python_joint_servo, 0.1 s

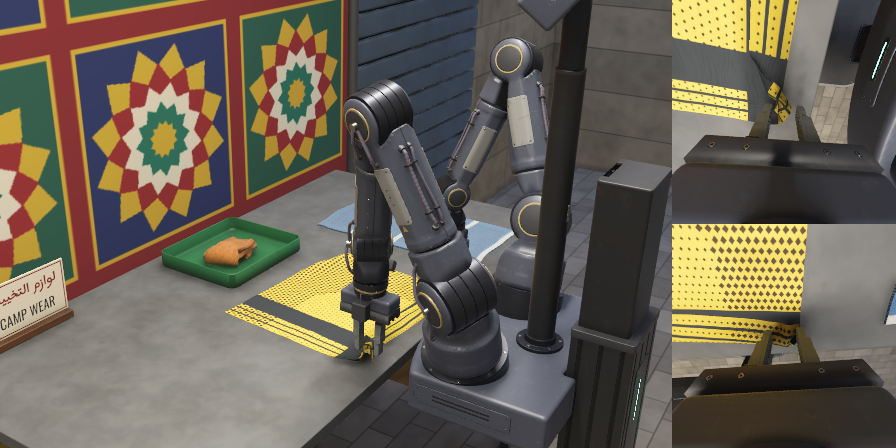R joints -5 21 -6 142 -49 24 45, 274 -210 832, 0 0 -100, 1 -100 0, 34. L joints -26 28 -9 140 -41 23 -32, 273 136 834, 0 0 -100, -100 0 0, 34. Torso joints 491. Base. Camera -469 1388 1714, 51 -77 -39, -83 -55 1
right.servo_j([-0.087, 0.374, -0.112, 2.479, -0.856, 0.418, 0.787])
right.gripper.move(0.034)
left.servo_j([-0.455, 0.497, -0.163, 2.450, -0.722, 0.398, -0.565])
left.gripper.move(0.034)
torso.move(0.491)
base.move(0.000, 0.000, 0.000)

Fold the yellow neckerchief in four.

right.servo_j([-0.034, 0.261, -0.021, 2.437, -0.697, 0.557, 0.615])
left.servo_j([-0.396, 0.381, -0.079, 2.417, -0.622, 0.542, -0.679])
